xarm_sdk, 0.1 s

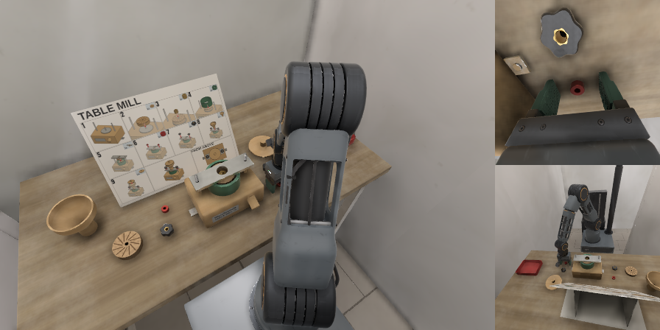R 363 -207 12, 0 0 -100, 1 -100 0, 66. Base. Camera 7 127 662, 56 -33 -76, -51 -86 0
arm.set_servo_cartesian([363.4, -207.1, 12.2, 179.8, -0.2, 0.6])
arm.set_gripper_position(596)
base.move(0.0, 0.0, 0.0)

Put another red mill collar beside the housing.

arm.set_servo_cartesian([363.4, -207.1, 18.2, 179.8, -0.2, 0.5])
arm.set_gripper_position(598)
